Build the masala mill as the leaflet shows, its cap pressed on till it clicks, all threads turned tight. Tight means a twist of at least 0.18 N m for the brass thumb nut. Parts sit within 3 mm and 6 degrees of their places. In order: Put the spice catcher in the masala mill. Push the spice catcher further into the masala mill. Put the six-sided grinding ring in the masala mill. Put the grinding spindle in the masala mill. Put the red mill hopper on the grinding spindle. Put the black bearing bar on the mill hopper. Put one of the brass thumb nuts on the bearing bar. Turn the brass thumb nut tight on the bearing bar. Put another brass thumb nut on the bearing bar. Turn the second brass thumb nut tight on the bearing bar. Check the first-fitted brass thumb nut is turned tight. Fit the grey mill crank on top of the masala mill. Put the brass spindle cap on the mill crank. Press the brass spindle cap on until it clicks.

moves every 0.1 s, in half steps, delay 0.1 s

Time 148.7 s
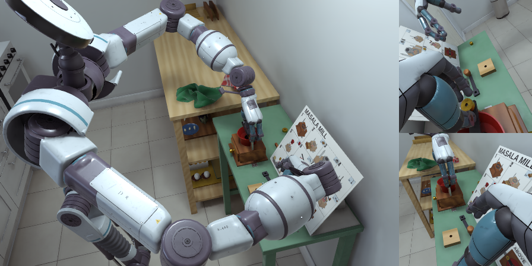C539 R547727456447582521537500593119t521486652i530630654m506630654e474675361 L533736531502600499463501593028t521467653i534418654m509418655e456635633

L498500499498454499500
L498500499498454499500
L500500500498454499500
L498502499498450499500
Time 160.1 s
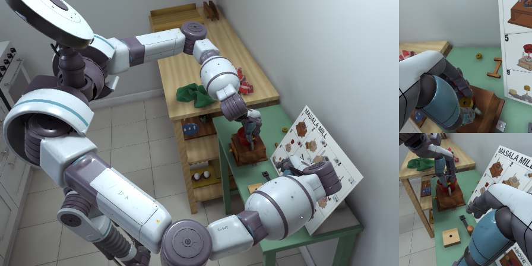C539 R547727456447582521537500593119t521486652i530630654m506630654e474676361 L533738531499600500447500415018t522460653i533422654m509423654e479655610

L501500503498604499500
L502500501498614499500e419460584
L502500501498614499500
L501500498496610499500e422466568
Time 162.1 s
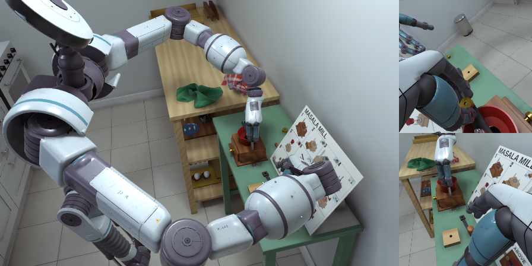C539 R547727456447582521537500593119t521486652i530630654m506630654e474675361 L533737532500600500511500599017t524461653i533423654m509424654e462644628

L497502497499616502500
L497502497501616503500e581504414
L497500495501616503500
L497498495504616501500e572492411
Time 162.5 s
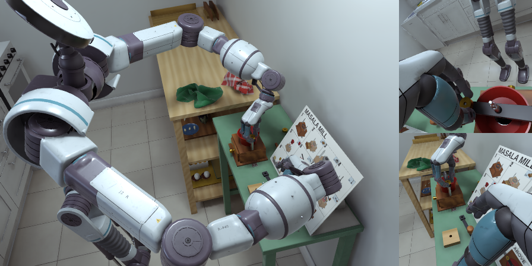C539 R547727456447582521537500593119t521486652i530630654m506630654e474675361 L533738532500600498579501562017t522461653i533423654m508425654e476648614

L497500497504616501500e565476413
L497500497506610500500
L497500497506594502500e537476442
L496500499504568501500
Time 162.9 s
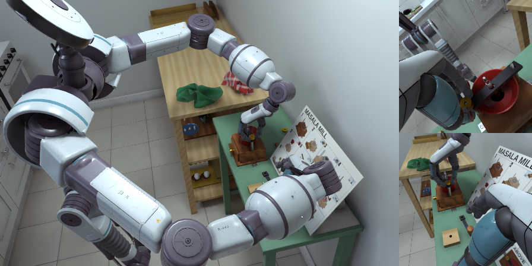C539 R547727456447582521537500593119t521486652i530630654m506630654e474675361 L533738531500600498599500489017t522461653i533423654m508425654e488644599

L498498499504536501500
hold
Lt497485495i499508498m501502499
hold
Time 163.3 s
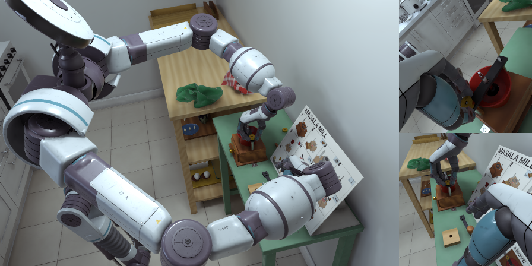C539 R547727456447582521537500593119t521486652i530630654m506630654e474675361 L533738531499600499594501467017t522461653i533421655m508426654e491643594

hold
L497498503t499491498i500505499m500502499
L497494503503496499500t501499500i500501500m499501500
L499492504501474498500t501500500i500499500m499500500
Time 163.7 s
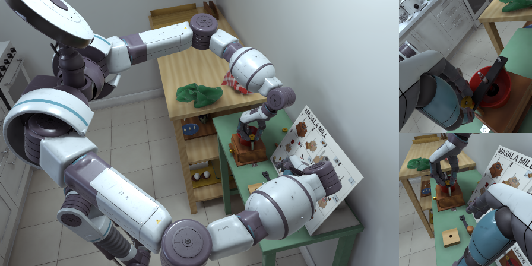C539 R547727456447582521537500593119t521486652i530630654m506630654e474675361 L533738531499600499594501467018t521461653i533421655m509425654e491643594

L499490504501446498500t501500500e483504528
L499494504500416500500t501500500i500499500m500499500e472508544
L499496504500394500500t501500500i500498500m500498500
L498500506500384500500t501503499i500495500m500495500e447514578
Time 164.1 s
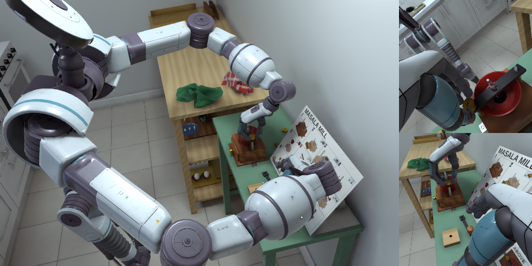C539 R547727456447582521537500593119t521486652i530630654m506630654e474675361 L533736531500600500600500510021t521464654i533419655m508425654e488643598

L498502506500382500500i500497500e436506585
L499500502498382499500t501503499i500499500
L499498502496382499500i500502500m500498500e418496590
L497500503496384499500t500500501m501498500
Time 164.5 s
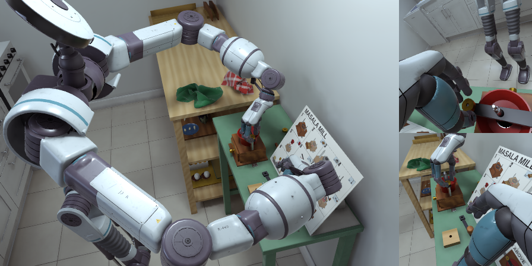C539 R547727456447582521537500593119t521486652i530630654m506630654e474675361 L533736531500600501561499579028t522467653i533416655m508420654e476645614

L497500501496388499500t500499500e420478576
L497500501496402499500
L500500500498420499500m500499500
L500500500499432497500t499500500e466470527
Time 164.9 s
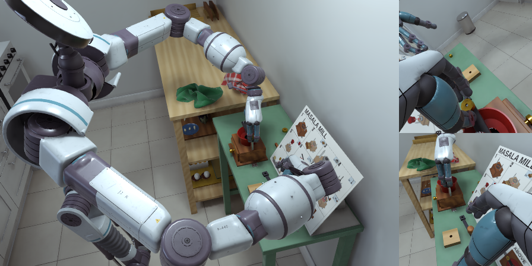C539 R547727456447582521537500593119t521486652i530630654m506630654e474675361 L533736531499600500493500600028t522466653i533418655m509418654e462641628

L500500500499438497500
L497500501499444497500
L497500501498448499500
L498500499500452500500
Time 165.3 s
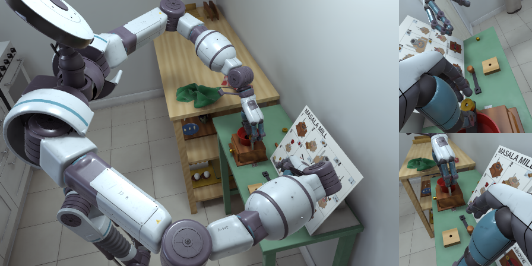C539 R547727456447582521537500593119t521486652i530630654m506630654e474675361 L533736531499600500452500588028t521466653i533418655m509418654e457635632

L499500497501454498500
L499500497501452498500
L500500500501446498500
L499500502500442500500
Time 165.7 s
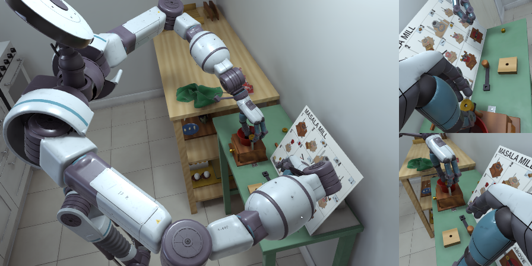C539 R547727456447582521537500593119t521486652i530630654m506630654e474675361 L533737531499600500426500567028t521466653i533418655m509418654e455634634

L500500500501440498500
L501500498501434498500
L501500498501422498500e525532481
L501500498501412498500
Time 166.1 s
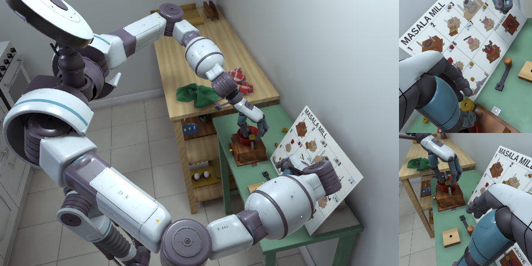C539 R547727456447582521537500593119t521486652i530630654m506630654e474675361 L533736531499600499404499528028t521466653i533418655m509418654e454641634

L501500498503400499500e564528449
L500504500502388501500
L501504498502382501500e589534417
L499506497504384501500
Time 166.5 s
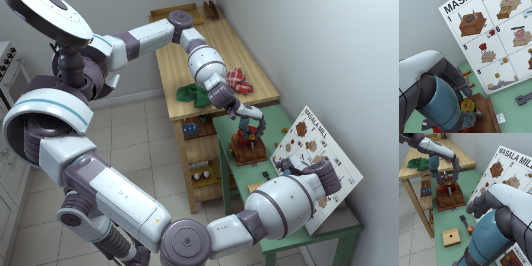C539 R547727456447582521537500593119t521486652i530630654m506630654e474675361 L533736531500600497409499458028t521466653i533418655m509418654e464648626

L499506497506400502500e572536418
L496508499505420504500
L498504499503452503500
L496502499503480503500
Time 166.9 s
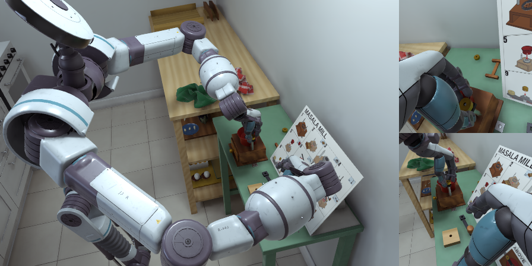C539 R547727456447582521537500593119t521486652i530630654m506630654e474675361 L533738531501600499453499412028t521466653i533418655m509418654e478655611

L497500501
hold
L500500500500500500500
hold
Lt500497500i501504500m500503500
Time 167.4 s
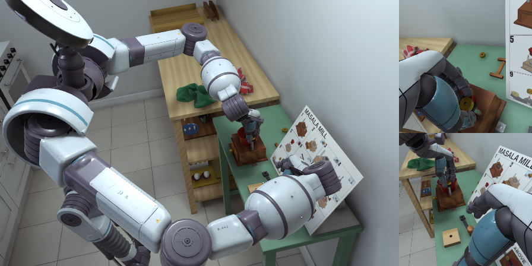C539 R547727456447582521537500593119t521486652i530630654m506630654e474675361 L533738531500600499457499410028t521466653i533418655m509418654e479657609

Lt500494500i501507500m500506500
Lt500491500i500506500m500509500
Lt500496500i500506499m500505500
Lt500499499i499503499m500500499
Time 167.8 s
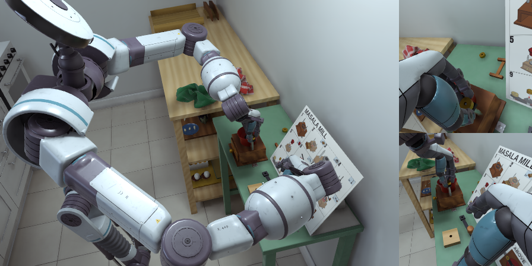C539 R547727456447582521537500593119t521486652i530630654m506630654e474675361 L533738531500600499457499410019t521462654i534423655m509423655e479657609

Lt501493497i499505498m500502498
L500500500500512500500t501487496i498507498m499505497
L500500500500536500500i499507498e487480523
L499500502500564500500t501489497
L499500502500588500500e449464564
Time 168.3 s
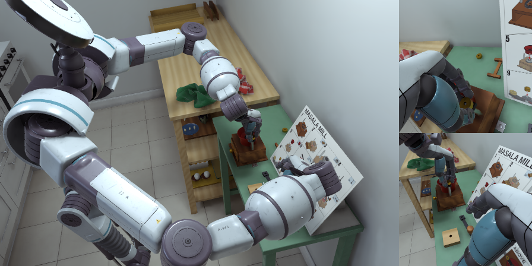C539 R547727456447582521537500593119t521486652i530630654m506630654e474675361 L533738531500600500448500415018t521461653i534424655m508423654e478655611

L499500502500604500500t501487497i499507498
L499500502497610501500m500505498e421464580
L499500502497610501500
L500500500496606501500e426466563
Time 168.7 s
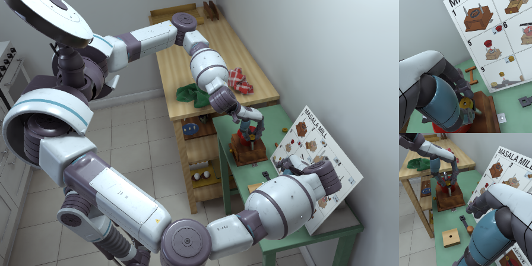C539 R547727456447582521537500593119t521486652i530630654m506630654e474675361 L533738531499600501406499466017t521461653i534424655m508423654e466648624

L500500500496600499500
L500500500496590501500
L500502500496578501500e478464518
L500500500496566501500
